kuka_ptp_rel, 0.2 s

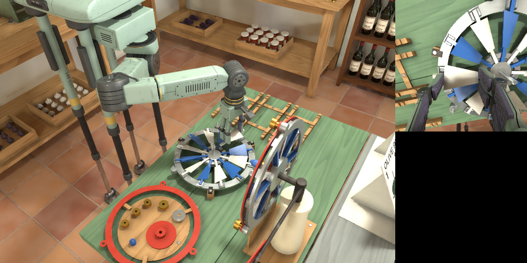R joints 65 107 -84 117 -72 87 68, 649 -32 94, 0 0 -100, -28 -96 0, 61. Torso joints 618. Base. Camera 1052 -776 907, -44 58 -69, 82 56 -5

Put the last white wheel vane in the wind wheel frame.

PTP_REL {A1 0.26, A2 -0.05, A3 -0.43, A4 0.24, A5 -0.37, A6 -0.19, A7 0.30}
GRIP(53.4)
